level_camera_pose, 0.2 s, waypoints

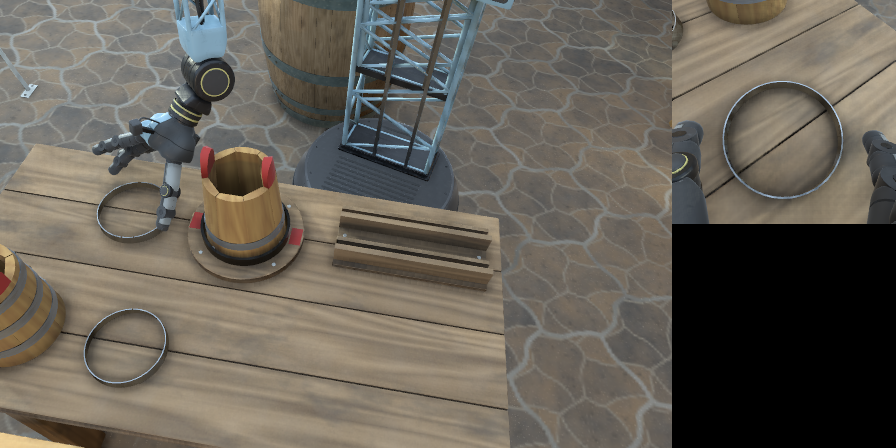R -342 815 646, -52 71 -48, -68 0 73, 152, tips 0 -93 176, 30 124 157, 0 91 178, -30 125 157. Base. Camera 1630, 6 81 58, 100 -7 0
R415704412448571452432500573152t500500500i500500500m500500500r500500500 B500500500

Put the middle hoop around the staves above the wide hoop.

R415705412448571452432500573152r500500501
